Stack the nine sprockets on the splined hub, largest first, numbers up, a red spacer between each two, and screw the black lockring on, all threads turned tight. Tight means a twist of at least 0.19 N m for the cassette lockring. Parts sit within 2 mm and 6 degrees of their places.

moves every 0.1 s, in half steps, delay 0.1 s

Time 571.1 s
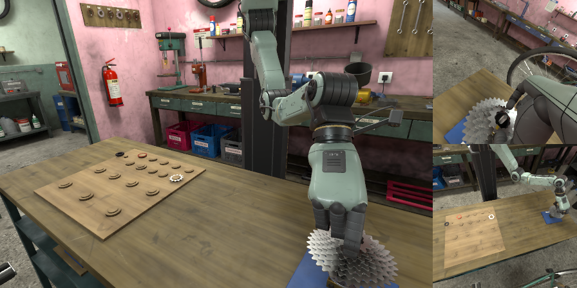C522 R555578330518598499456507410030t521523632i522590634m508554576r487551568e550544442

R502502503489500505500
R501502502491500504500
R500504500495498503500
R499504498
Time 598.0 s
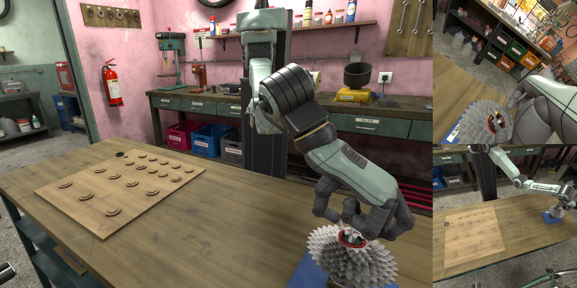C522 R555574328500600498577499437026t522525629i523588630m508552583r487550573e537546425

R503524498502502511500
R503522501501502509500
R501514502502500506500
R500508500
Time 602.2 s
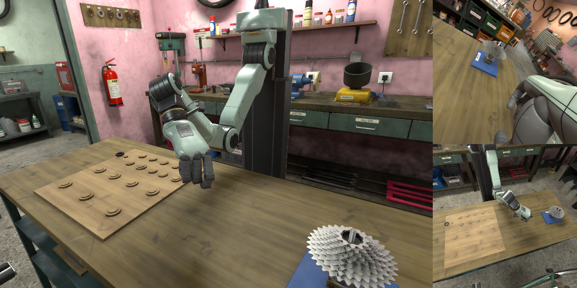C522 R485578379498600496549498413029t522522629i522590630m508552589r487549579e503579460

R415514581503534501500
R415514581502532499500
R415512581502530499500
R416512582503526501500
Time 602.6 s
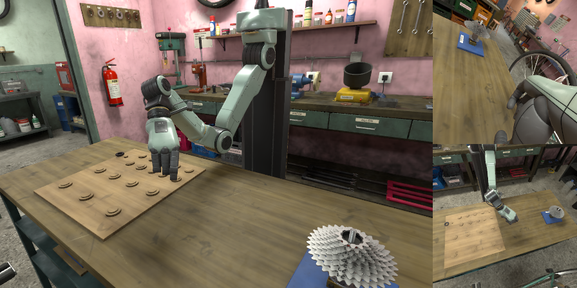C522 R463581400498600497520498402029t522522629i522590630m508552589r487549579e498584473

R418512586501522502500
R420512584500518500500
R421512586502514499500
R421512586503510501500
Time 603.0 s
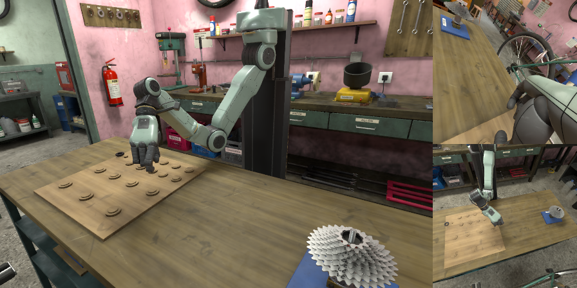C522 R445584418498600497503497400029t522522629i522590630m508552589r487549579e492586484

R424512587501510502500
R425512588500508500500
R426512590
R424510591
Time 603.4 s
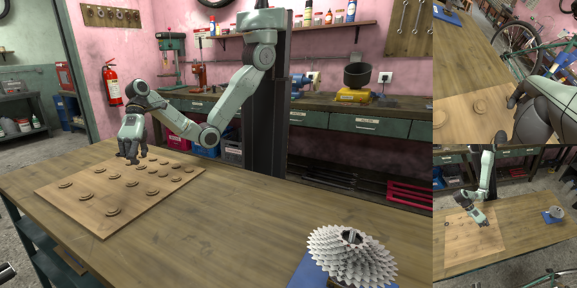C522 R430586435498600498496498400029t522522629i522590630m508552589r487549579e485585494

R427510592
R430512592
R430512592502498499500
R429512595502494499500
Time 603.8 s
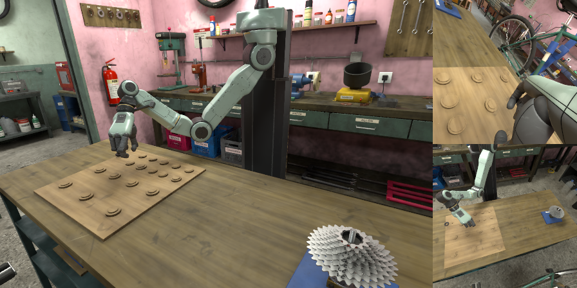C522 R413589456499600498495498400029t522522629i522590630m508552589r487549579e477581505

R430510596501490502500
R432510595501488502500
R435510596501490502500
R436510598501494502500
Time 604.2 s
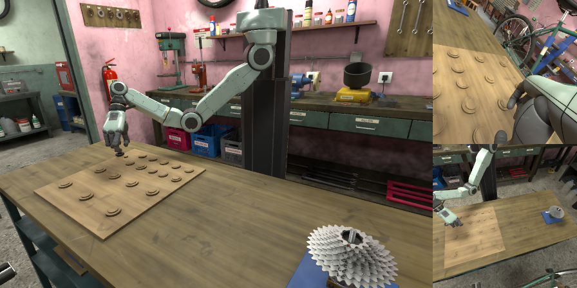C522 R396592480500600498502498400029t522522629i522590630m508552589r487549579e467572515

R438514594
R445522586501504502500
R461530563501506502500
R480534531501504502500
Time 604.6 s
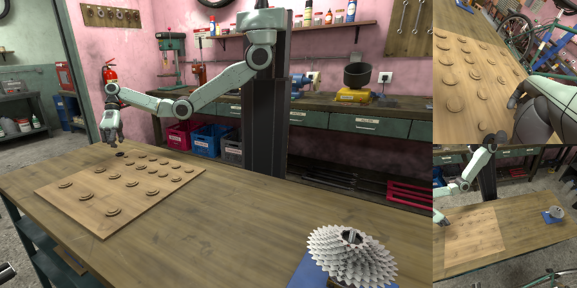C522 R382596501500600497504497400029t522522629i522590630m508552589r487549579e459559526

R492526510
R498512501503502501500
hold
hold
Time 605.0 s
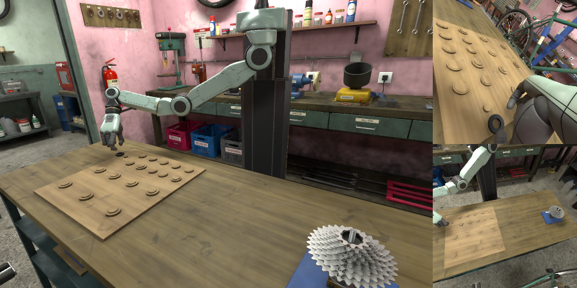C522 R379601505500600498502498400029t522522629i522590630m508552589r487549579e458557528

hold
hold
hold
R501498497
hold
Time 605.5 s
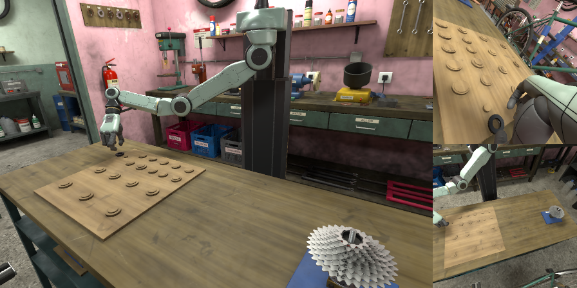C522 R379601505500600498502498400029t522522629i522590630m508552589r487549579e458557528

hold
hold
R500508500
R500516500
R502528499
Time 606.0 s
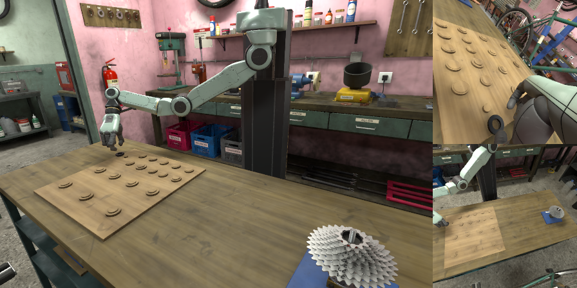C522 R379602505500600498502498400029t522522629i522590630m508552589r487549579e458557528

R502534499
R500528500
R500516500
R500508500
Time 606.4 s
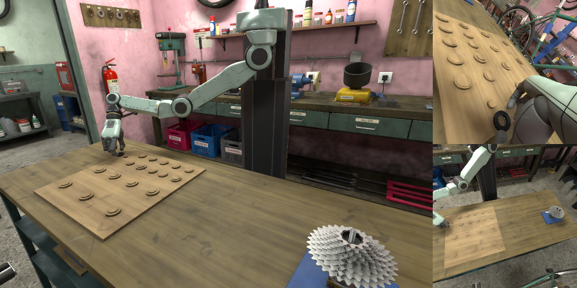C522 R379607505500600498502498400029t522522629i522590630m508552589r487549579e459558528

hold
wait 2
Rt500503499i500497500
Rt500505499i500495500
Rt500504500
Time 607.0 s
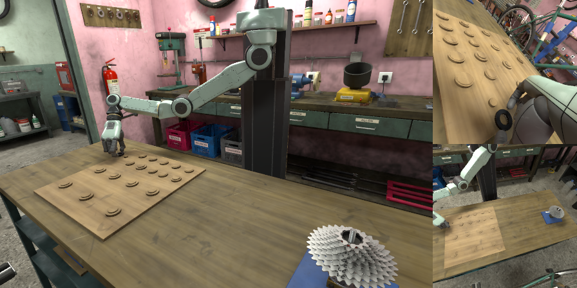C522 R379609505500600498502498400029t522523629i522589630m508552589r487549579e459559528

Rt500504500i501495500
Rt500503500i501495500
Rt500503500i500495500
Rt500503500i500495500
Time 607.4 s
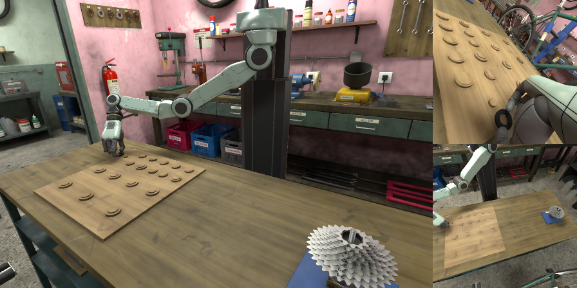C522 R379609505500600498502498400020t522528628i523582630m508552589r487549579e459559528

Rt500498500i500500501
Rt500501499i500498499
Rt501503499i501497498m500500497r500500497
Rt500503499m500500496
Rt500504499i500495499r500500496
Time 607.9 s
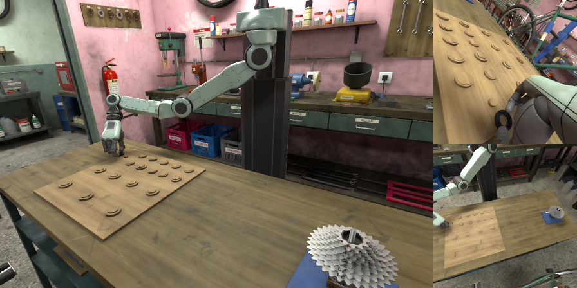C522 R379609505500600498502498400018t522530629i523580630m508552587r487549578e459559528

Ri501494499m500500496r500500497
Rt500504499i501493498m500500496r500500497
Rm500500496r500500497
R500496500t500505498i501492497m500500497r500501497
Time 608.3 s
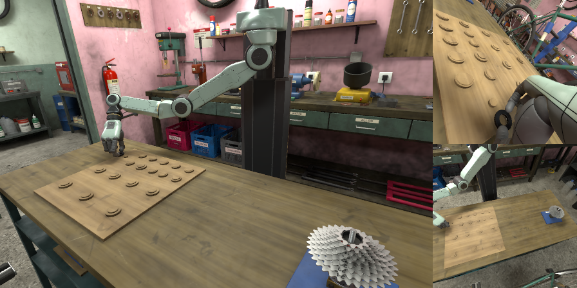C522 R379609505500600498502498400017t522530629i523580631m508552582r487549574e459559528

R501490502t500506498m500500497r500501497
R502474499t500508497i501491497m500501497r500501497
R505456494498498501500
R517448471498494501500m500501498r500501498
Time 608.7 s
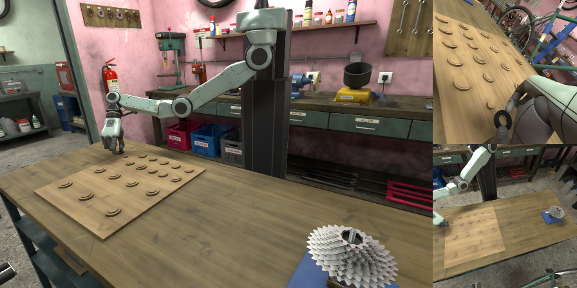C522 R380605505500600498502498400017t522530629i523580631m508553578r487550570e459559528

R537456441500492500500
R553470418502492499500
R559480409501494497500m500501499r500501499
R563484408499500498500
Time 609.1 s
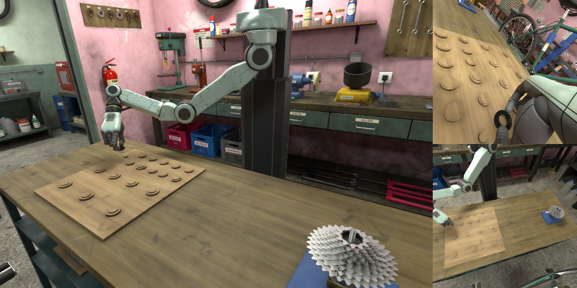C522 R388596491499600499507499400018t522530629i523580631m508554577r487551568e462565522

R564486410499506498500
R564486410499510498500
R562486411499510498500
R564488410499508498500
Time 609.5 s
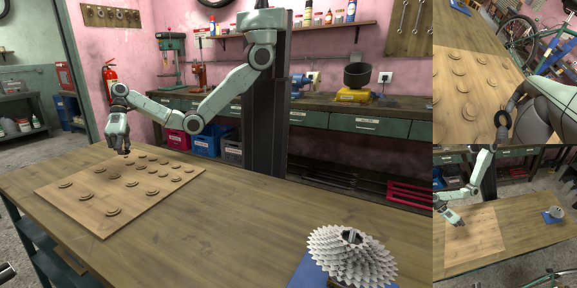C522 R402593471499600498502499400018t522530629i523580631m508554576r487552568e471575512

R565486411499506498500
R566486413499504498500
R567486415
R570486415
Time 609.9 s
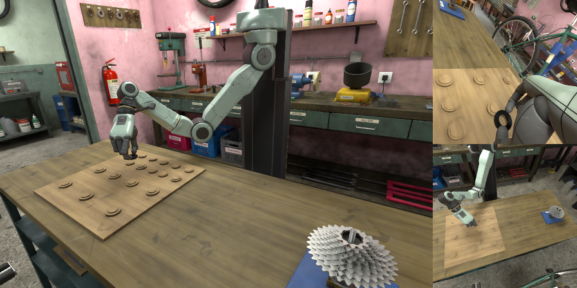C522 R417590451499600499498499400018t522530629i523580631m508554576r487552568e479582502

R570486415
R570486418
R570484418498496501500
R571486417498492501500
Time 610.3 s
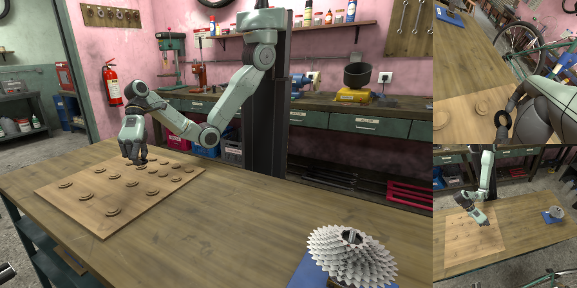C522 R433586432499600498498498400018t522530629i523580631m508554576r487552568e486585492

R574486417499490498500
R576486421499488498500
R575486422499486498500
R575486422499484498500
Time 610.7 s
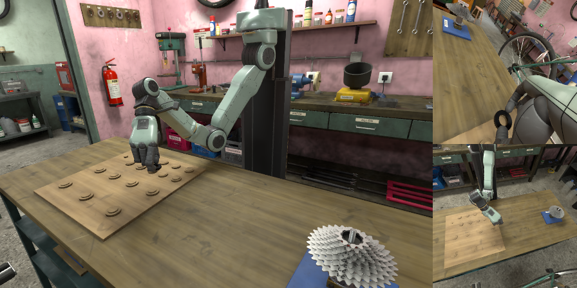C522 R449583414499600498507498400018t522530629i523580631m508554576r487552568e492586482

R576484423500480500500
R579484424498478501500
R579486424497478499500
R580486426499474498500
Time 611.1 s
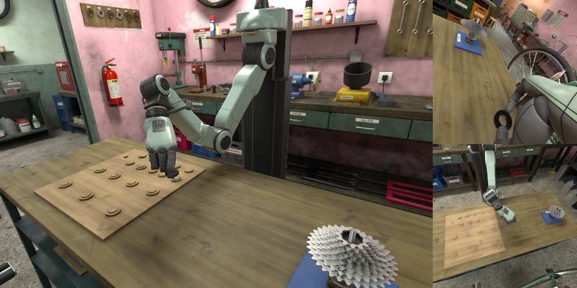C522 R466580397499600498522498402018t522530629i523580631m508554576r487552568e498583472

R579484428499470498500
R581484427499466498500
R581484427497462499500
R582486429497460499500
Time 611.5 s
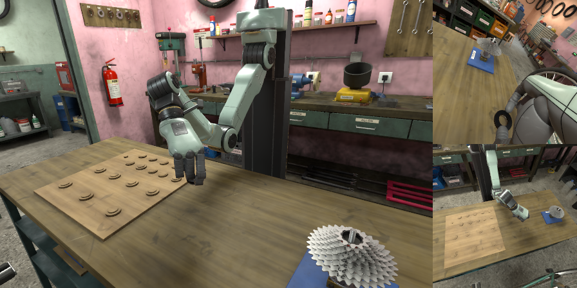C522 R484577380500600498545498411018t522530629i523580631m508554576r487552568e503578460

R583486430500460500500
R584484432500466500500
R586484434497474499500
R586486434497480499500
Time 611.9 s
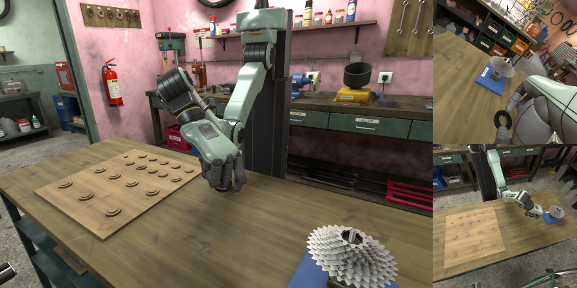C522 R503574365501600499568499426018t522530629i523580631m508554576r487552568e508569447

R586484434499486498500
R588484434499488498500
R589486436497488499500
R588486437497488499500
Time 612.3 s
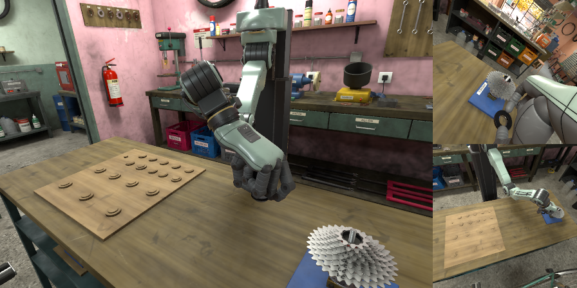C522 R523571350501600499576498435018t522530629i523580631m508554576r487552568e517560437

R589484439497490499500
R589486439498490501500
R588488442498490501500
R579492448497490499500
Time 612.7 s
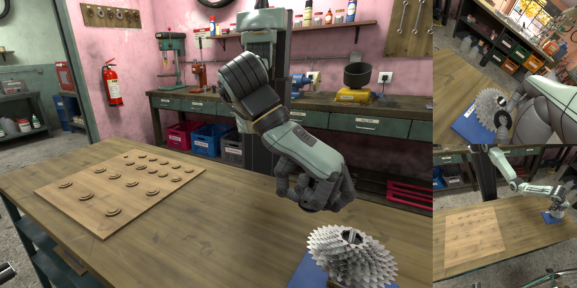C522 R543568336501600499582499443018t522530629i523580631m508554576r487552567e528549428

R565500457497494499500
R543510470497496499500
R519518485
R503518493
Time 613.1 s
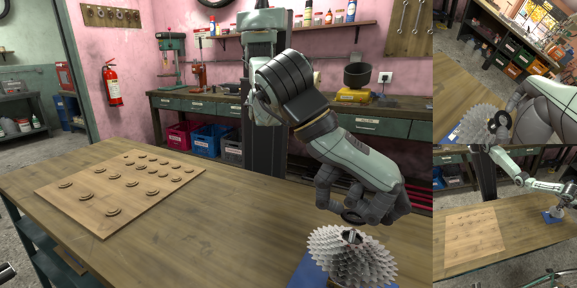C522 R556568329501600499585499447018t522530629i523580631m508554576r487552567e535538422

hold
hold
hold
hold
hold
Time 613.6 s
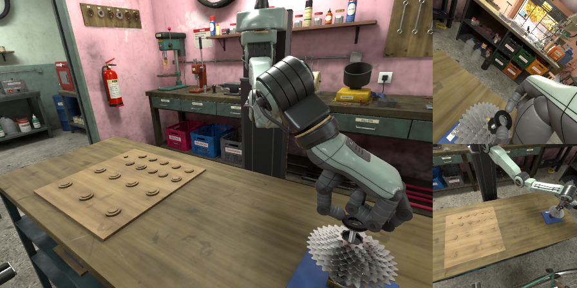C522 R556571328501600498585498447018t522530629i523580631m508554576r487552567e536539422

hold
R499500503
hold
hold
hold
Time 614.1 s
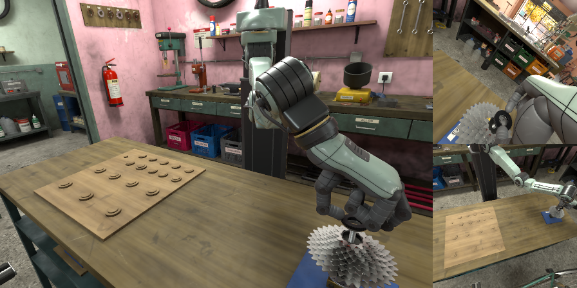C522 R556571328501600498585498447018t522530629i523580631m508554576r487552567e536540423

R499504498503500498500
R501512497508500497500
R501522497508500497500
R500528500505498497500
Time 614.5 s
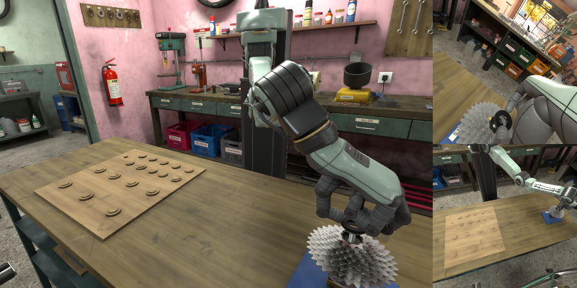C522 R556573328503600502585499447018t522530629i523580631m508554576r487552567e535537422

R500522500
R500514500
R500506500
hold
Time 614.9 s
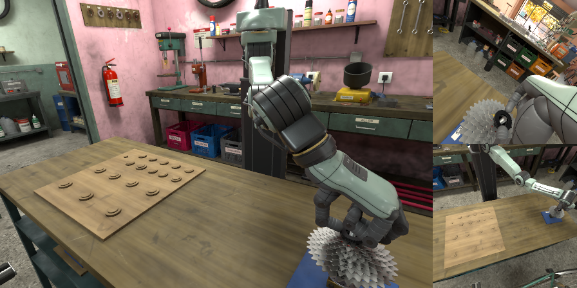C522 R556577328504600503585498447018t522530629i523580631m508554576r487552567e535536422

hold
hold
R500502500498514501500
R498502501498526501500
R498502501498536501500
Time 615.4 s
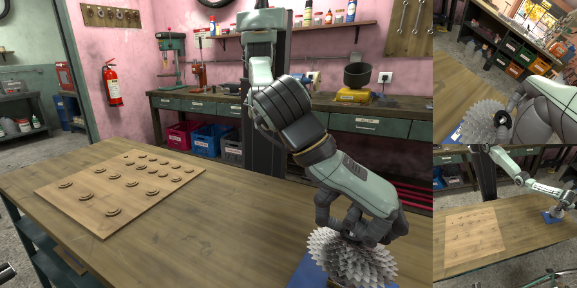C522 R556577328504600502583498444018t522530629i523580631m508554576r487552567e535539423

R497502502497544502500
R498502504497550502500
R498502504498562504500
R499502506498572504500
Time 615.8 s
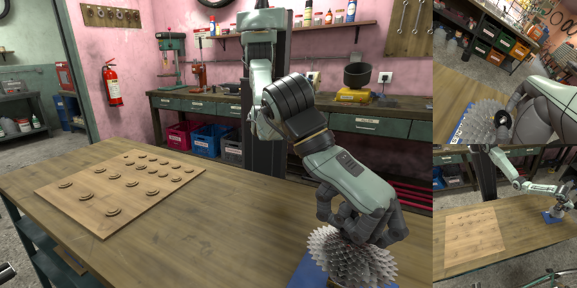C522 R556577328503600499561498421018t522530629i523580631m508554576r487552567e538554428

R499502506499576503500
R499502506501576502500
R501502504501574502500
R501502504501574502500
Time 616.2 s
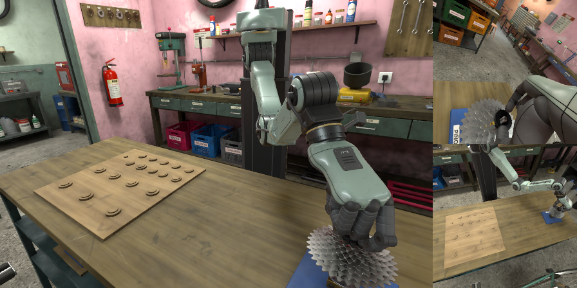C522 R555577329500600498509498400018t522531629i523581631m508554576r487552567e547564434

R501502504501576502500
R501502504501576502500
R502502503501576502500
R502502503501576502500
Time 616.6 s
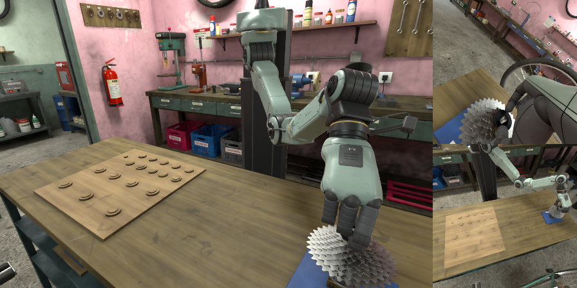C522 R555577329499600498454498411018t522531629i523581631m508554576r487552567e557562434

R502502503500572500500
R502502503500568500500
R502502503501558502500
R503502501503548501500
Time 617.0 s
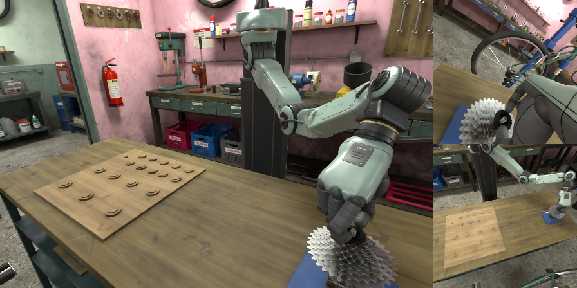C522 R556577330499600498417498444018t522531629i523581631m508554576r487552567e565551429

R503502501502542499500
R503502501500536500500
R503502501500530500500
R501502502502518499500
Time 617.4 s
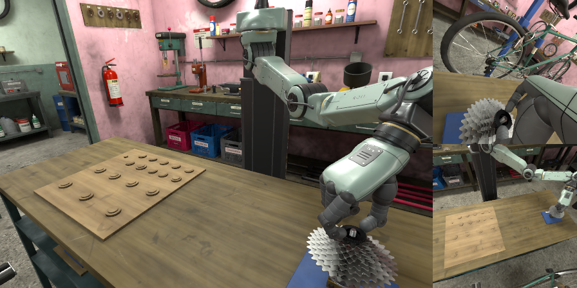C522 R556577330498600499402498480018t522531629i523581631m508554576r487552567e568536423

hold
hold
R500502500500498500500t499506497i501492497
R500502500500496500500t500502499i501497499
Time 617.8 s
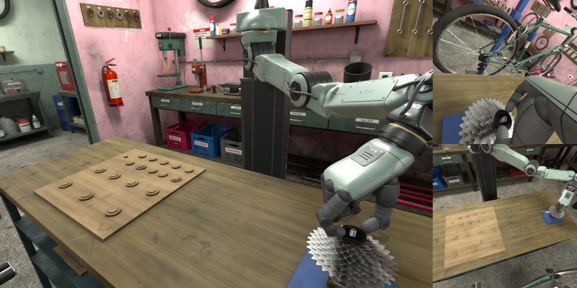C522 R556577330498600500401498488018t522531629i523581631m508554576r487552567e568529421

R500502500500486500500t500499500i500501500
R500502500500474500500
R500502500500464500500t500498500i500501500
R499502498500458500500i500501500
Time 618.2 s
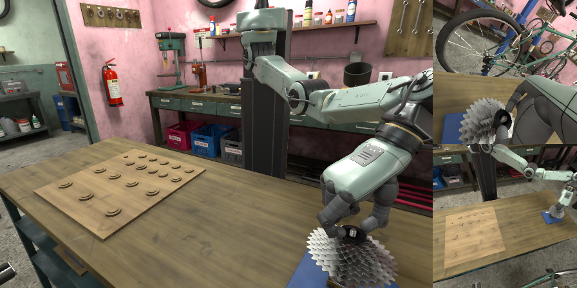C522 R556577330498600500402498478019t522530629i523581631m508554576r487552567e568537423

R499500498500456500500t500497500i500503500
R499500498500446500500t500496500i499506500m500499503r500499503
R497500499500434500500t500498500i499506499m500499507r500498507
R496500501500428500500i500503499m500500507r500497508
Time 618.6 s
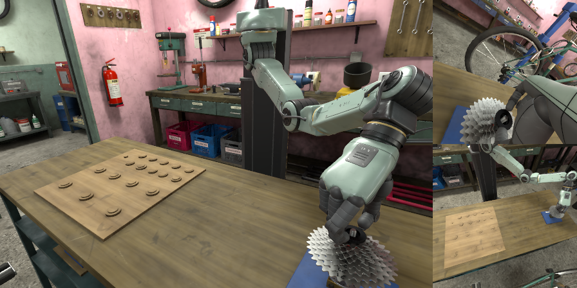C522 R556577330498600499416498446024t522527629i522585631m508554577r487551568e565552429

R497500499499422498500i500499499m500500507r500498507
R496500498499420498500m500499506r500499505
R496498498499420498500m500499505
R498498497499420498500r500500502
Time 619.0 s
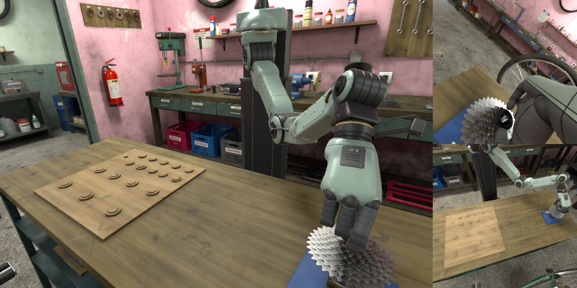C522 R556578330498600499460498408025t522526629i522587630m508553586r487548578e556563434

R498498497499420498500
R499500498501420497500
R501500497501420497500
R499498496501424497500
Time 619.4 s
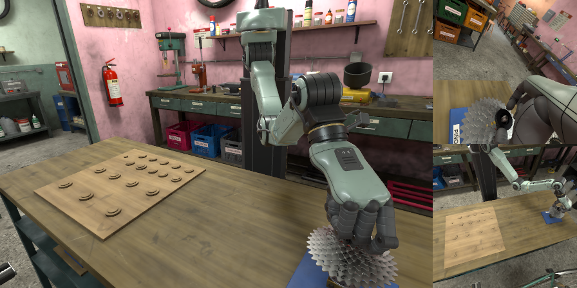C522 R555578329499600498520498402025t522526629i522587630m508553589r487548579e546563433

R499498498501428497500
R499498498501432497500
R499498498499442498500
R502498499499452498500
